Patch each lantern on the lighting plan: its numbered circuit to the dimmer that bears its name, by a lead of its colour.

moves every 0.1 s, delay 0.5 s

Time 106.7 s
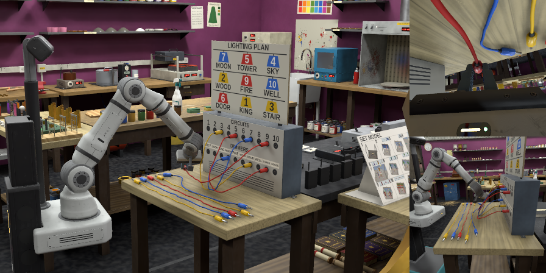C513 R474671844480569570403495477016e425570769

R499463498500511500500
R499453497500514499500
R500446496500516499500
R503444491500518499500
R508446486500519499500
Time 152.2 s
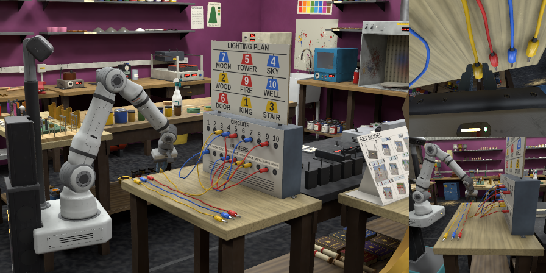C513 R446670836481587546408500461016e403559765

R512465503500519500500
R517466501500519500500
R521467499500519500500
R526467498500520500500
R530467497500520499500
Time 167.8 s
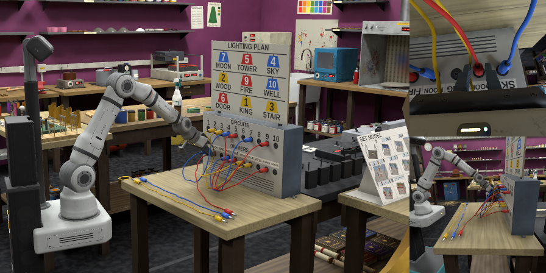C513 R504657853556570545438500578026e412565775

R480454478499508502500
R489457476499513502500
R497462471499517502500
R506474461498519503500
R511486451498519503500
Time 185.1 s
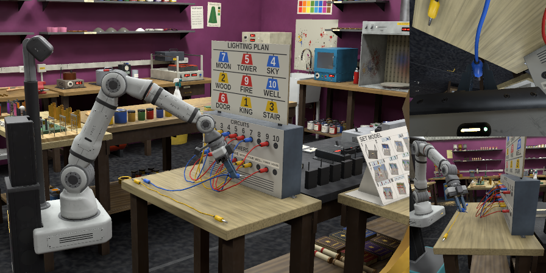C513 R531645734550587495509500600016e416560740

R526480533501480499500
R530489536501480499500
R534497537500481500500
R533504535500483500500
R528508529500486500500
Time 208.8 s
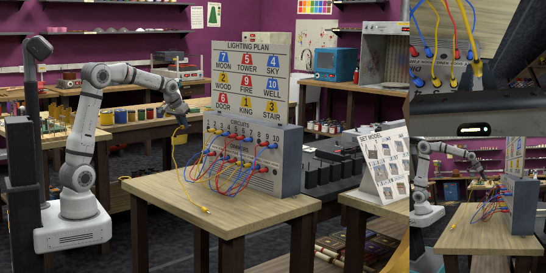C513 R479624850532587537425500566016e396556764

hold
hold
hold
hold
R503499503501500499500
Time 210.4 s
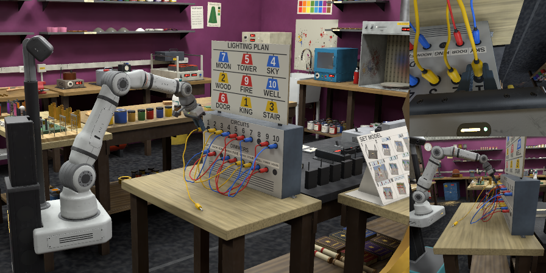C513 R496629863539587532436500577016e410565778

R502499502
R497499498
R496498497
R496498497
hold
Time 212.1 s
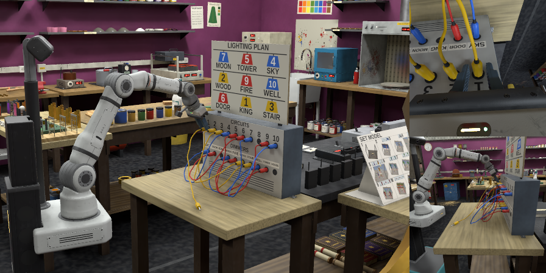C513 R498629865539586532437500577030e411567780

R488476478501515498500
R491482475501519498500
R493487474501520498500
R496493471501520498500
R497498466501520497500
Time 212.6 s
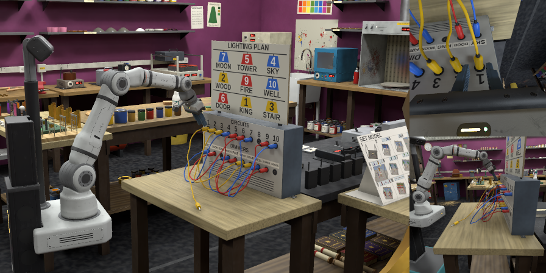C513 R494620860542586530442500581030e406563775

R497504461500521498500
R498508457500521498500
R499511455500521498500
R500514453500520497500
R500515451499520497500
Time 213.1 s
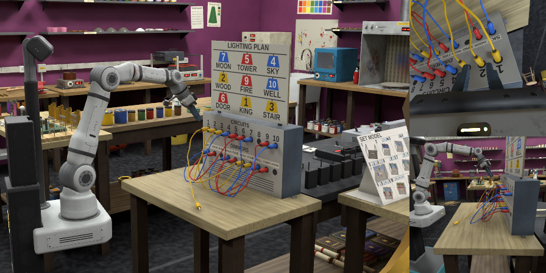C513 R491614845554583515473499596030e398558768

R500517449499521498500
R500519448499521498500
R501520447499520498500
R501521446499520498500
R501522446498521498500
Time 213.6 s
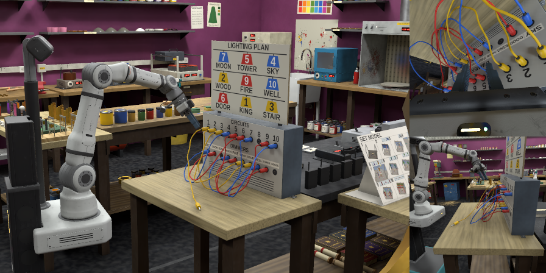C513 R491620821559580495509499600030e392555760

R501522447498521498500
R501522448498521498500
R500523449498520498500
R500523450498520498500
R500524453498520498500
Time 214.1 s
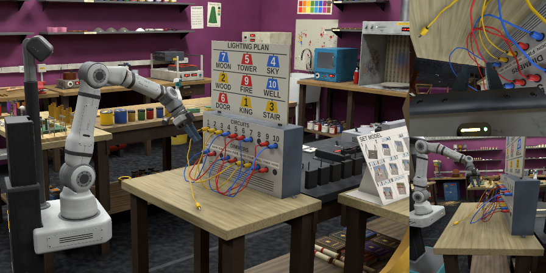C513 R492631794556578472545499590030e391554756

R500525455498521498500
R499527459497521499500
R498529463497521499500
R498532469497520499500
R498535474498520499500
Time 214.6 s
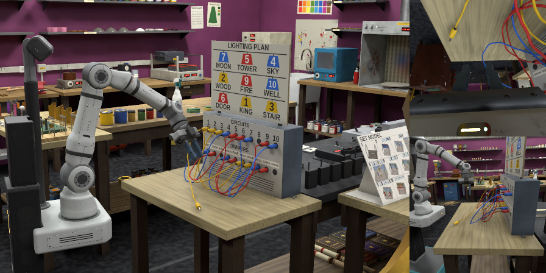C513 R492643768545575452573499568030e396555755

R498538481498518499500
R499540489499514500500
R499535495499510500500
R499526498500507500500
R500515500
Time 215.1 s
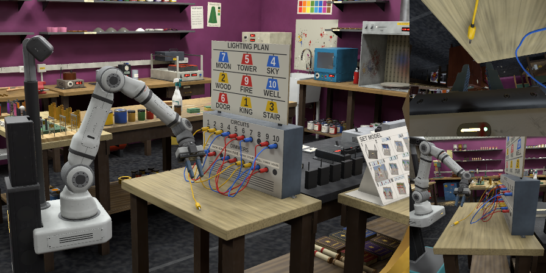C513 R492657751528572437592500540030e407558757

R500506500
R500501500500500500500
hold
hold
R502501498
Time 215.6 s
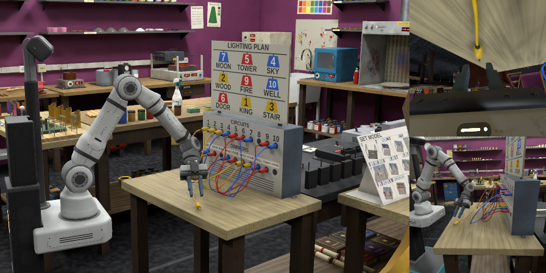C513 R492674747514571431598500520030e423566762

R503504495500499500500
R502512495
R500518498
R500518500
R500514500
R499508500
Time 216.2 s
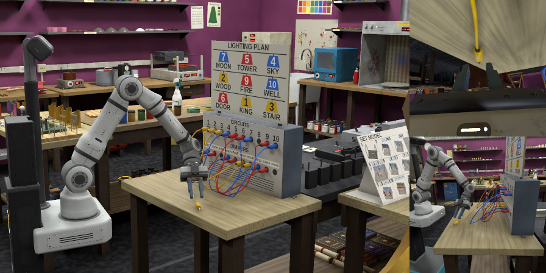C513 R492675747514571431598500520030e424567762

hold
R500500500
R500499500500500500470
hold
hold
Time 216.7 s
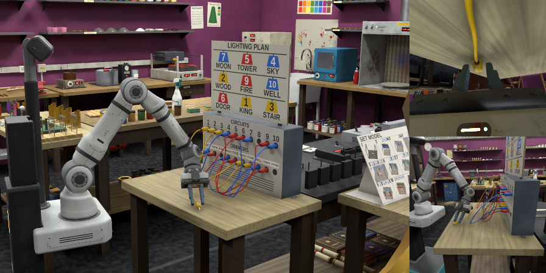C513 R493682746515571431598500521030e428570763

hold
hold
hold
hold
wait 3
R500499499
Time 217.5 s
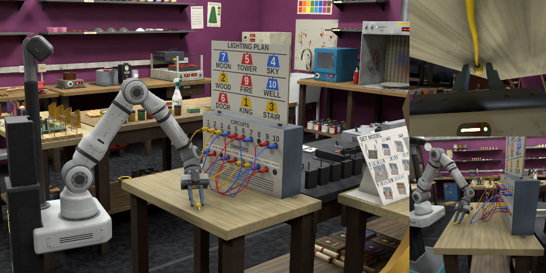C513 R493683746515571431598500521024e429571764

R500494499500498500500
R500486500500495500500
R500476501500491500500
R500468501500488500500
R499460501500484500500
R498456502500482500500
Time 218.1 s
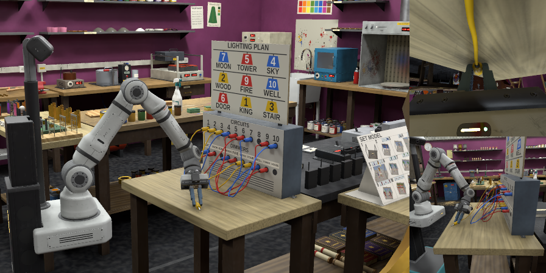C513 R493683745515571431598500521016e429571764

R498455503500480500500
R499456504500480500500
R499459510500480500500
R498462517500480499500
R498467525499480499500
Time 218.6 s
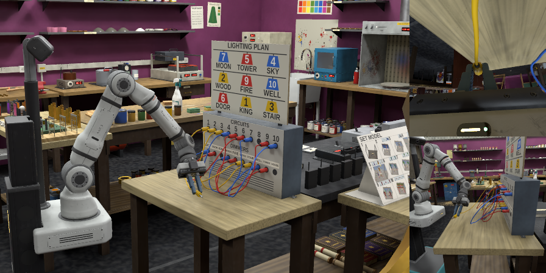C513 R493667746529571436591500541016e417563759

R499470531500480500500
R499473537500480500500
R499474540500480500500
R498476544500480500500
R498478546501480500500
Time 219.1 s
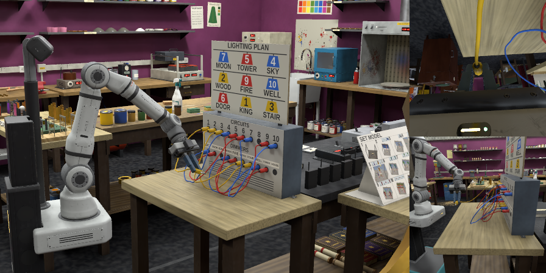C513 R491645753552570451568500573016e391553749

R498479549501480500500
R498480551500480500500
R499482552500480500500
R500484552500480500500
R500487551501480500500
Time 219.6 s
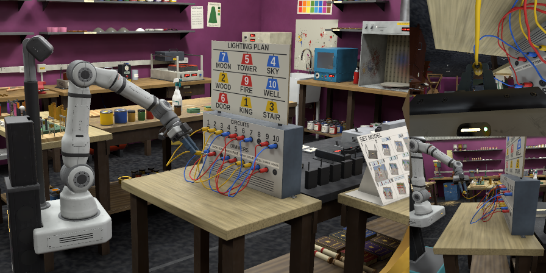C513 R490632774566570473539500592016e380552746

R501491550500479500500
R502496549500479500500
R504501547500480500500
R506509544501480500500
R509519540501480500500
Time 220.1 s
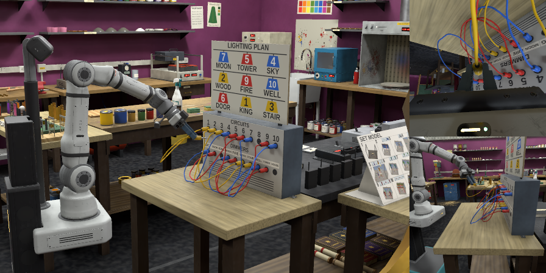C513 R489623800571570497504500600016e380552746

R512533531501481500500
R516545524500483500500
R518551517500485500500
R517551513500487501500
R513539509501490500500
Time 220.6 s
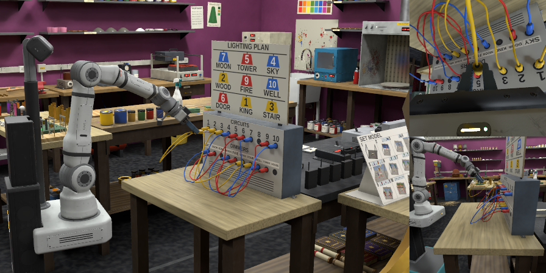C513 R491626824567570522468501595016e387553753

R510526506500493500500
R507518506500494500500
R508516506500495500500
R509513505500495500500
R508510505500495500500
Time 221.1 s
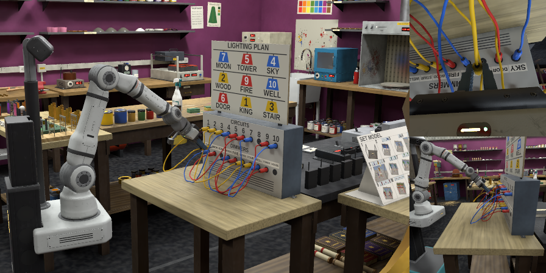C513 R499649834559571539445500584016e402558763

R505506504500496500500
hold
R500500500501499500500
hold
hold
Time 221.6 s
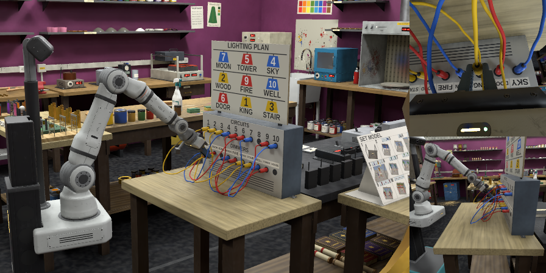C513 R503656836556571543439501579016e408561767

hold
R497500496
R493500490
R490500482500499500500
R489501477
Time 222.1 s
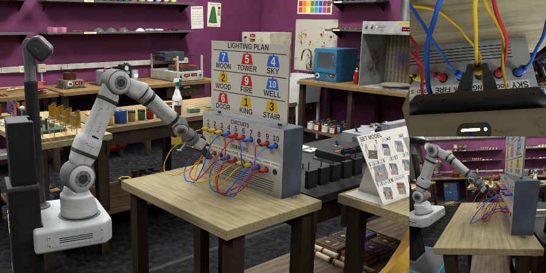C513 R504657837555571544437500578016e410562767

R501502484
R516501498
R522501513
R516499522
R504497522
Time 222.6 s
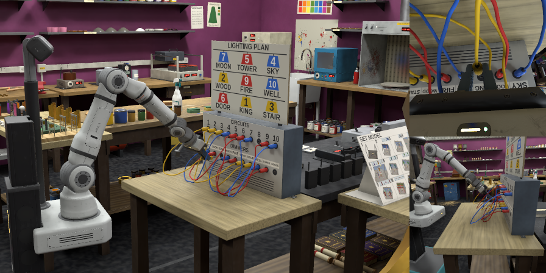C513 R500657831554571544436500577016e407560764

R496498516
R495498509501500499500
R497499504
hold
hold
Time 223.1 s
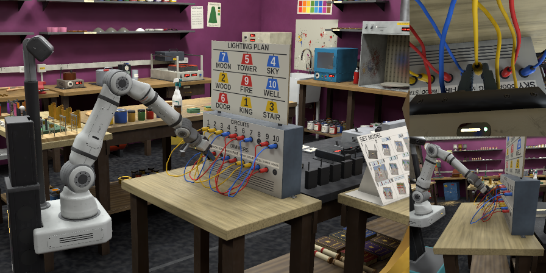C513 R507658836554571545436500577016e412563767

hold
hold
hold
hold
R500500500499499501500
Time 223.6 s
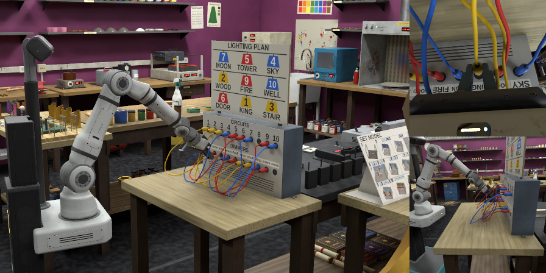C513 R505657839555570545436500577016e412563768

R502501500
R505501503
R507501506
R509501508
R511500508
R512500510
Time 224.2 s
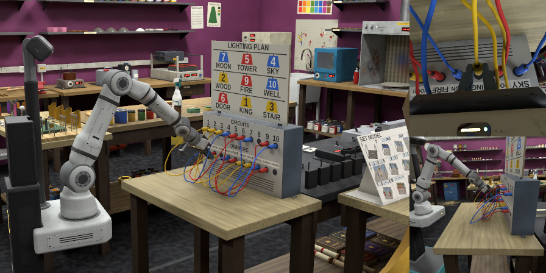C513 R505657839554571545435500576016e412563768

R514499511
R517499514
R519499515
R518499515
R512500510
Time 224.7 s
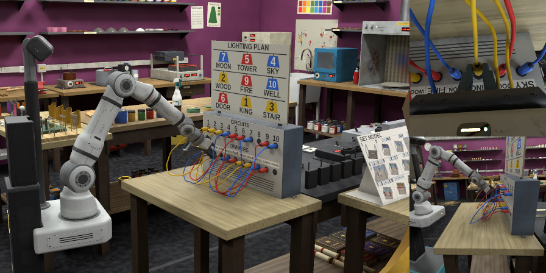C513 R510658842554571545435500576016e416565771

R505500504
R500500500
R499500499
hold
R499500499
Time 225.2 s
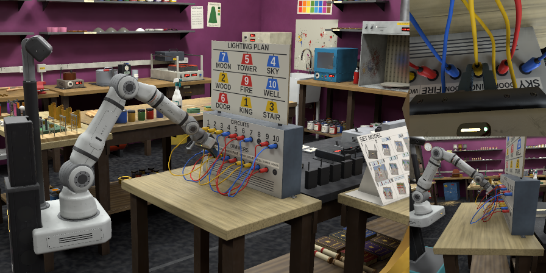C513 R513658845553572545436500577016e418567773

hold
R499500499500500501512
hold
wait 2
R500499500
R497495497
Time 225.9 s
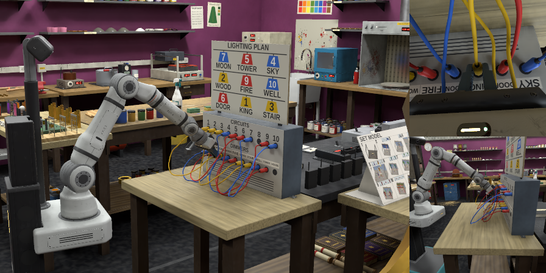C513 R513658845554571545436500577016e418567773

R493490494
R487482489
R482475485500500500503
R477467481499500500503
R474463478499500501506
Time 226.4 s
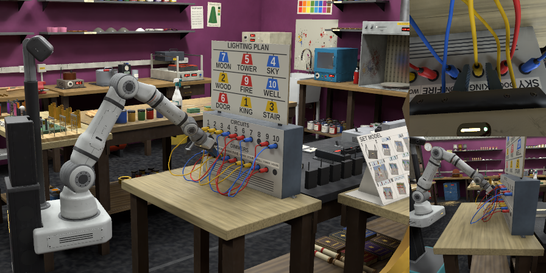C513 R512658844554571545436500577028e417566772

R473458478498500503500
R474456479497500504506
R477454482495500506500
R479453482494500507508
R481453479494500508500
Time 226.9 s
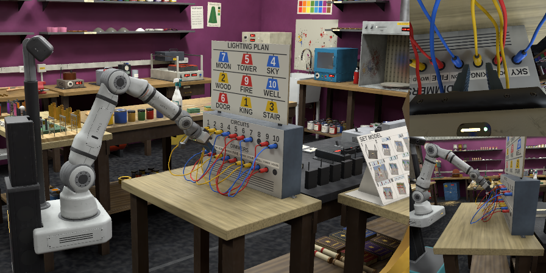C513 R504646837554571545436501577034e404558763

R482455475494500508511
R484461467493500509500
R486468458493500509513
R489477451494500508500
R491484447494500507512
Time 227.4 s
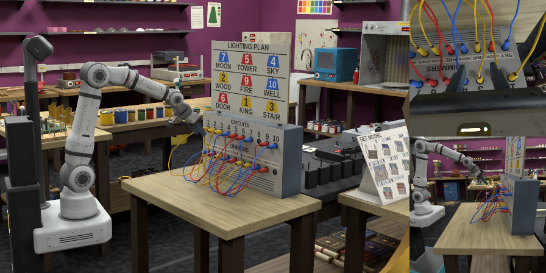C513 R492623827548578540436500577048e389553752

R493489446494500507500
R495493447495500507508
R496495452496500506500
R496496460496500505503
R497497471497500504500
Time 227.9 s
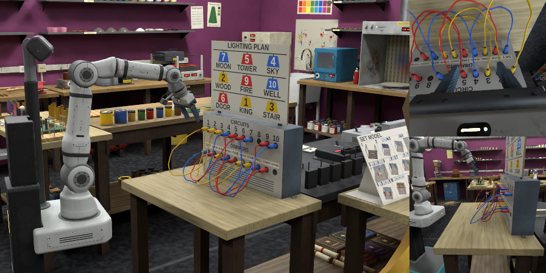C513 R484606806536588530436500577075e381552745

R499498481497500502500
R500499490
hold
hold
hold
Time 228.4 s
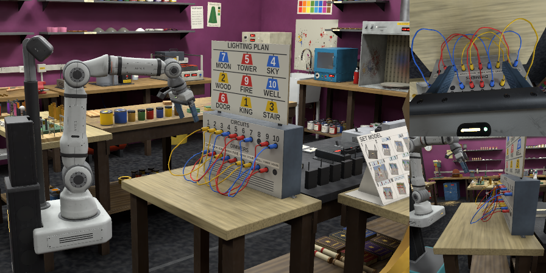C513 R482603784528593524436500577090e378551743

hold
hold
hold
hold
hold
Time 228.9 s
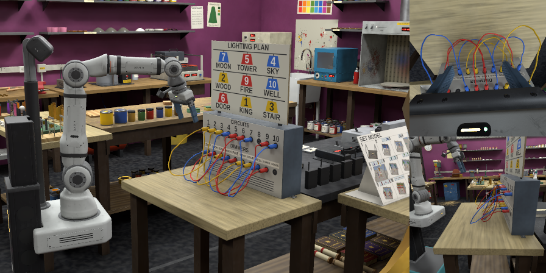C513 R482602778526594521436500577090e377551742

hold
hold
hold
hold
hold
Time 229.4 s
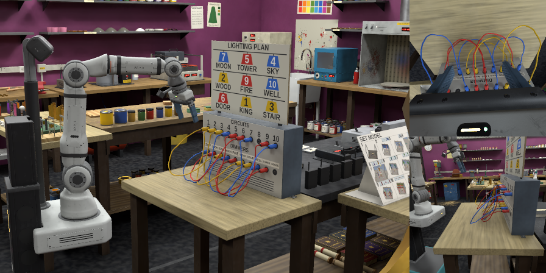C513 R482602778526594521436501577090e377551742

done
